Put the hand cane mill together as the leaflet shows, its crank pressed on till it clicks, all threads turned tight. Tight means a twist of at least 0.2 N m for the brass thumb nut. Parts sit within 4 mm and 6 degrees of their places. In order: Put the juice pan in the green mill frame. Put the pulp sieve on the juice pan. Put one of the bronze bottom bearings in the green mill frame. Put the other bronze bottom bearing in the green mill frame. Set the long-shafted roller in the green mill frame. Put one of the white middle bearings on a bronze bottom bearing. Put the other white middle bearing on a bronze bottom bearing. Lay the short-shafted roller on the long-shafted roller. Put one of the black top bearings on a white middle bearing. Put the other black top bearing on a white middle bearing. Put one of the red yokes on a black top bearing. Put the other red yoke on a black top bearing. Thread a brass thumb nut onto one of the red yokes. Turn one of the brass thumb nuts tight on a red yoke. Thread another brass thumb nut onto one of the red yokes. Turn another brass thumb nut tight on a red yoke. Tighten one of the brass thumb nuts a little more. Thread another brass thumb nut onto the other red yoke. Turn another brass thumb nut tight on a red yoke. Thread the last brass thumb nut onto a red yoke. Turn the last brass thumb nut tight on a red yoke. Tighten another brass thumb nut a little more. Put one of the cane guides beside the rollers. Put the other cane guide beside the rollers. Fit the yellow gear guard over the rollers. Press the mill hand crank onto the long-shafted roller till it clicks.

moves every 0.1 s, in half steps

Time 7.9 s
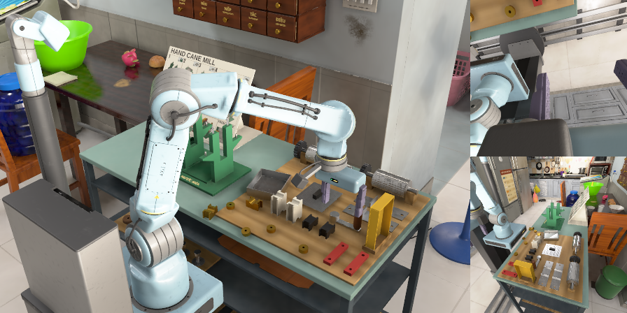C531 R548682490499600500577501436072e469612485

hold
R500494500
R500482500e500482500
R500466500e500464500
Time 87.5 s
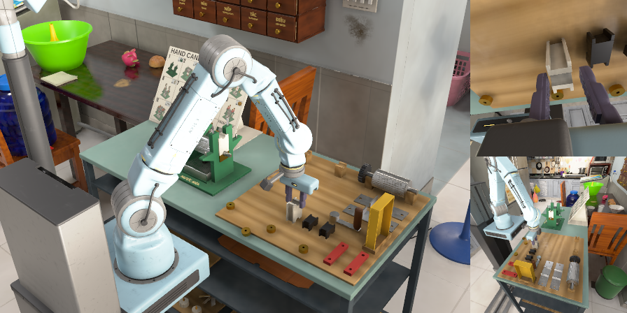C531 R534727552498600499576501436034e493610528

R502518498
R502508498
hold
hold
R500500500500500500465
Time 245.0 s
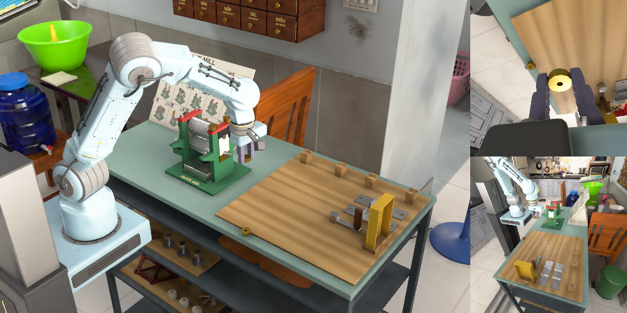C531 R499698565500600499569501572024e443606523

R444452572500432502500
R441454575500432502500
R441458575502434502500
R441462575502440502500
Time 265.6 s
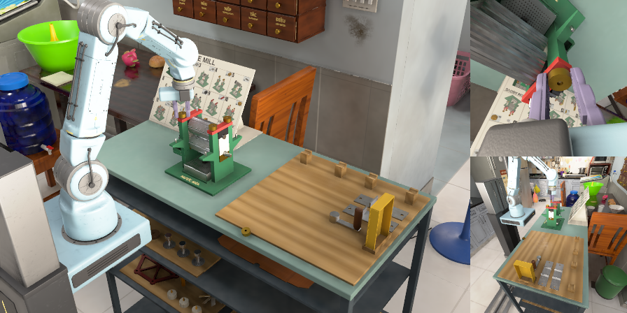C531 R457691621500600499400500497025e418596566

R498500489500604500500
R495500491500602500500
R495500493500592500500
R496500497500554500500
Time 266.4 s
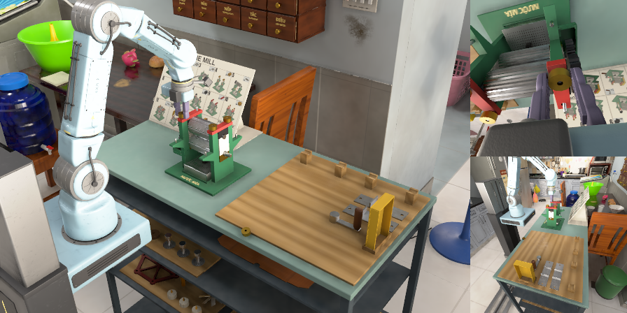C531 R456691619500600499423500564025e415595566

R500500502500500500507
hold
hold
R500500502500488500500
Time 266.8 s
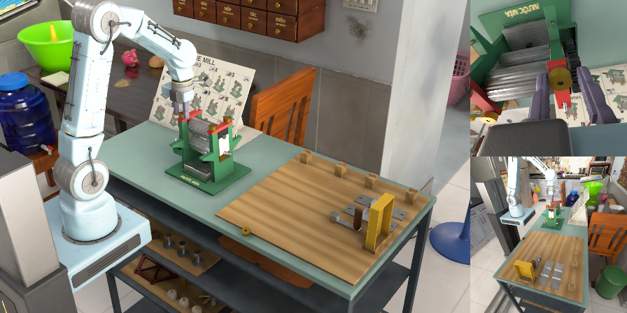C531 R456691619500600499423500564032e415595566

R503500505500450500500
R507500509500414500500
R506500511500396500500
R504500513500390502500
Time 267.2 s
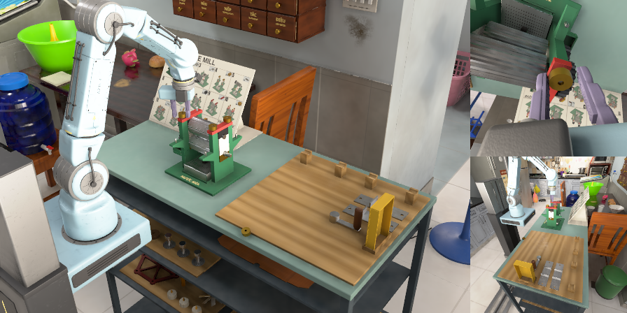C531 R457691621500600499400500506032e416596566

R500500514500392502500e523506498
R498502514500394500500
R496500512500392500500
R490500511500392500500
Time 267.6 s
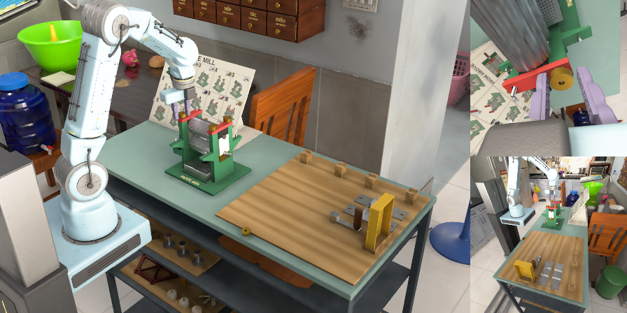C531 R457691624499600499428499431032e420597566

R488500510500392500500
R487500506500394500500
R487500504500392500500
R486500500500392500500e512500488
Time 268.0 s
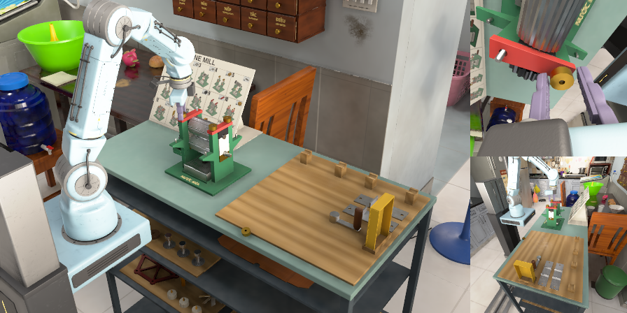C531 R454692625500600499500499400032e422597565

R486500498500392500500
R488500496500392500500
R487500494500392500500
R489500490500392500500
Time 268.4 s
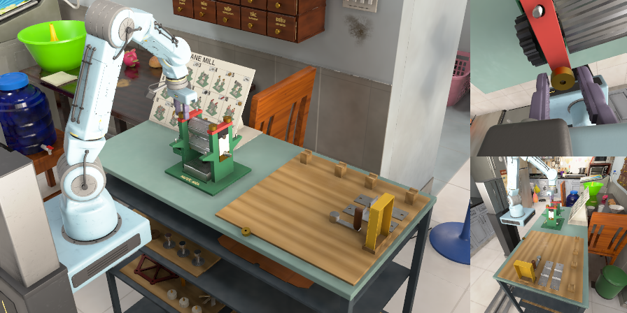C531 R451692624499600499573500432032e423597562

R492500489500398500500
R494500487500396500500
R498500488500398500500e512502478
R500500486500398500500e516502476
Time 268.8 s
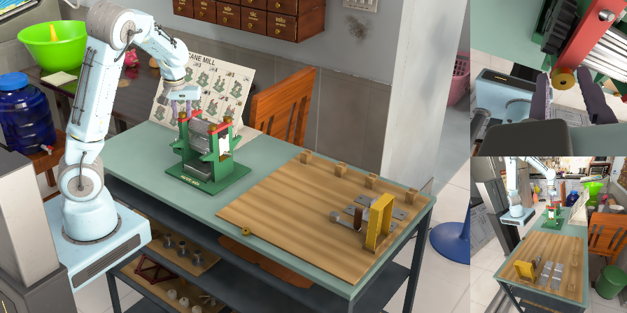C531 R450692621500600499600500503032e425597558

R502500486500398500500
R504500488500396500500
R508500489500396500500
R510500489500394500500
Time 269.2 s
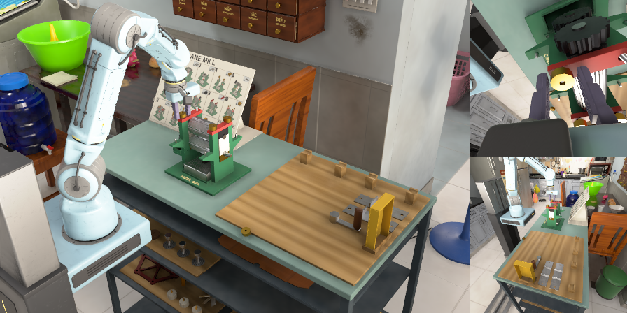C531 R451692619500600499568501573032e429597554

R510500491502394500500e536512476
R513500494500392502500
R517500497500392500500
R514500500500390500500
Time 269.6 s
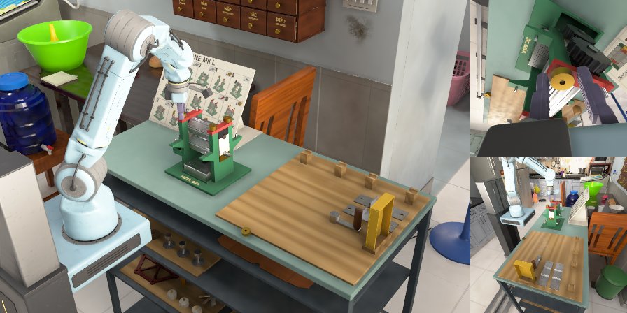C531 R454692618500600499493501600032e437601549

R514500502500388500500
R513500508500390500500
R509500510500400500500
R503500507500438500500
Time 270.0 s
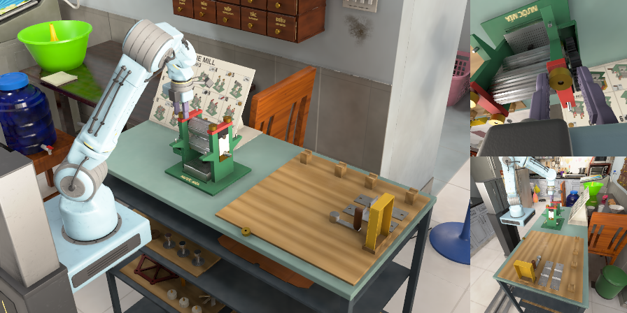C531 R456691619500600499426500567032e448606546

R502502502
hold
hold
R498500500500506500468
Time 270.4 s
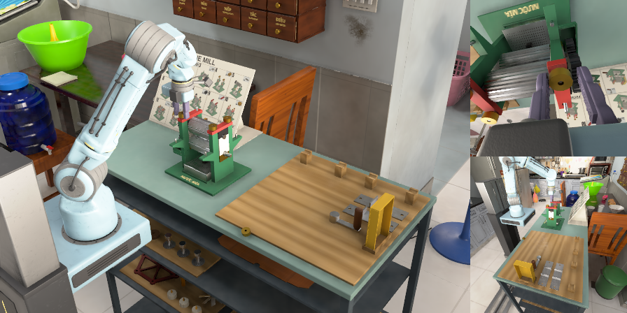C531 R456692619500600499424500565032e449607546

R496500499500518500500
R494500499500552500500e483490503
R490500496500586500500
R488500496500606500500
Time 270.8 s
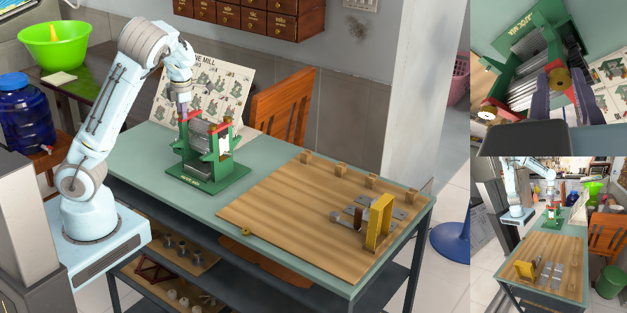C531 R455692618500600499462501593025e445605547

R488500498500612500500
R488500500500612500500
R489500502500612500500
R489500504500612500500
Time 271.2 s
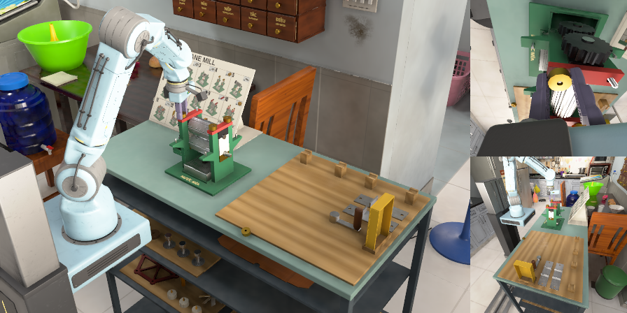C531 R453692619499600499535501594024e434599551

R491500507500608500500
R493500507500606500500e475492518
R494500509500604500500e481496517
R496500510500606500500e483496517
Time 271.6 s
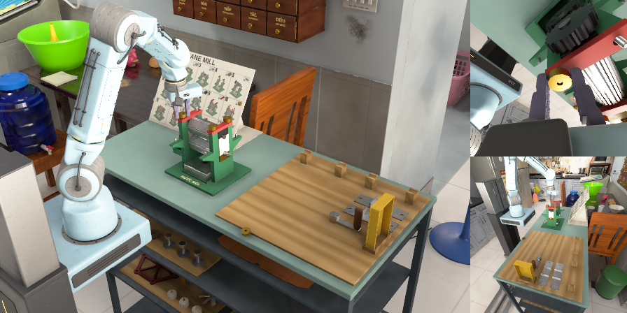C531 R451692620499600500592501539024e428597555

R498500510500604500500
R500500510498602500500
R503500509498602502500
R505500509500604500500
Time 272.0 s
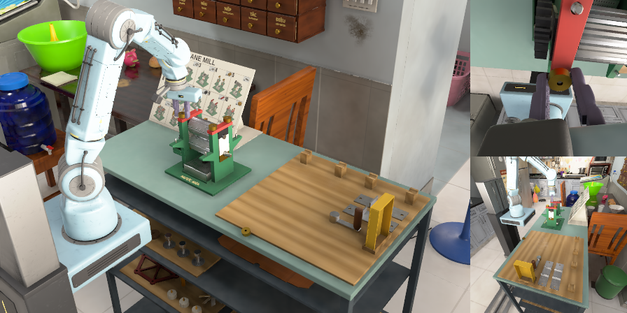C531 R451692623500600499593500463024e424597559

R505500507500604500500
R507500505500606500500
R510500504500608500500
R510500502500608502500
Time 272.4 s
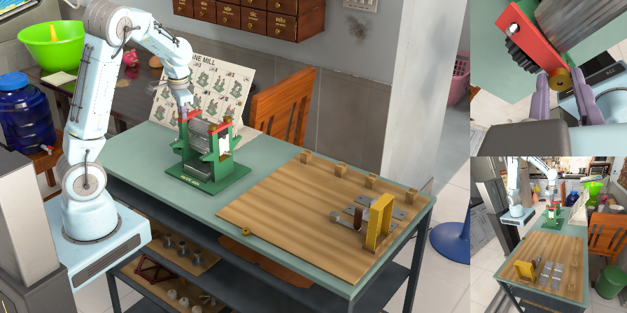C531 R453692624500600499529499404024e422597563

R510500500500608502500e499502508
R511500498500608500500e497502506
R509500495500610500500e495500507
R507500493500608500500
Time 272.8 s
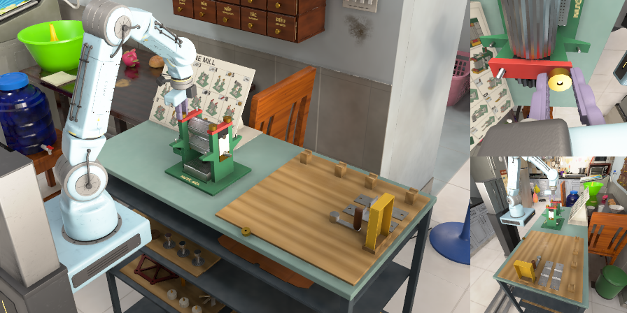C531 R456692624500600499450499414024e421597565

R507500493500606500500
R506500491500608500500
R504500490500608500500
R502500488500608500500
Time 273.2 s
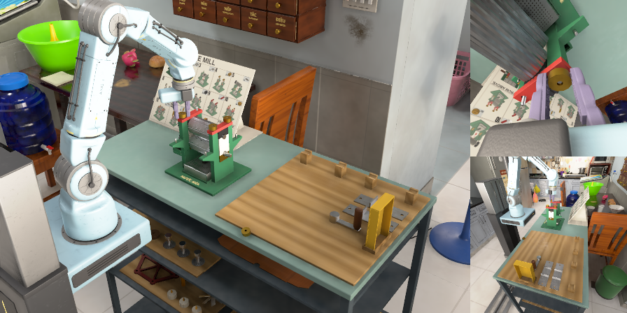C531 R457692622500600499403499477024e419596566

R500500490500606500500
R498500489500606500500
R496500489500604500500
R495500491500590500500
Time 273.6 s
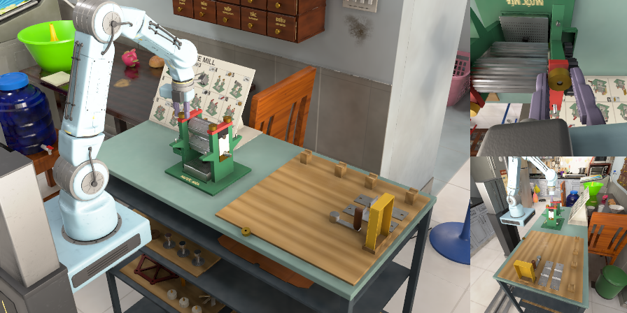C531 R457692620500600499411500545024e415596566

R497500495500550500500
R498500500500514500500
hold
hold
R500500500500500500510
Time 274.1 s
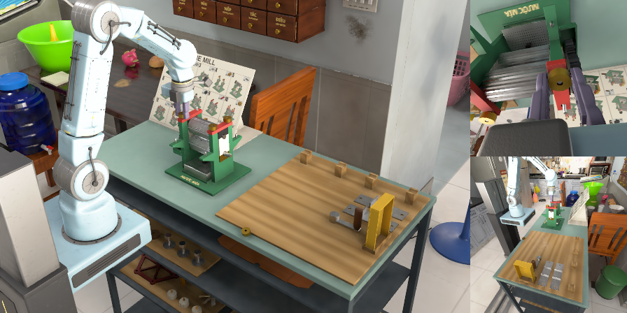C531 R456692619499600499423500564024e414595566

hold
hold
hold
R500496500
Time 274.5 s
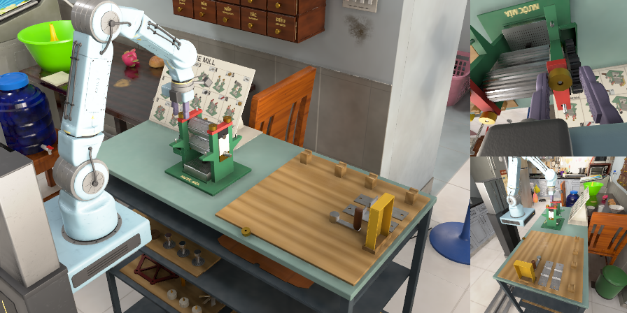C531 R456692619499600499423500564035e414595566

R503482496
R508468489500492500500
R517462470502464498500
R524468453503438496500
